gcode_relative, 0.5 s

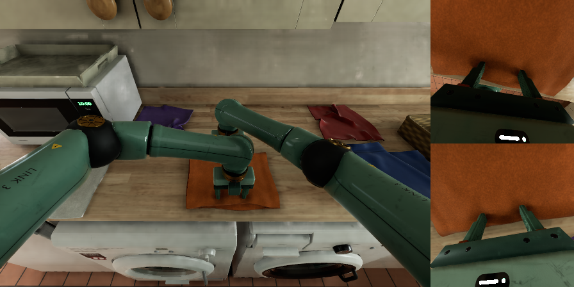R 561 -42 930, 0 0 -100, -2 100 0, 72. L 404 -50 929, 0 0 -100, 2 -100 0, 72. Base. Head 0 46. Camera 121 0 1455, 70 0 -72, 0 -100 0

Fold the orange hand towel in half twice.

T1 G91 G1 X0.6 Y0.0 Z-1.1 A0.1 B0.0 C0.0 S61.9
T2 G91 G1 X-0.5 Y0.3 Z-0.7 A0.0 B0.0 C0.0 S62.0
